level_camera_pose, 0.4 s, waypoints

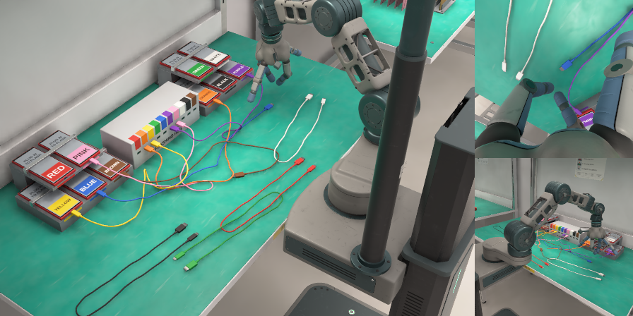R 116 1109 1701, 11 98 14, -78 0 62, 7, tips 0 -13 158, 124 0 138, 0 13 158, -125 0 138. Base. Camera 1201, 0 64 77, 100 0 0
R529777675511598514422500562007t500500500i500500500m500500500r500500500 B500500500

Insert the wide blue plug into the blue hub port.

R525788669512598515423500564007i499500500
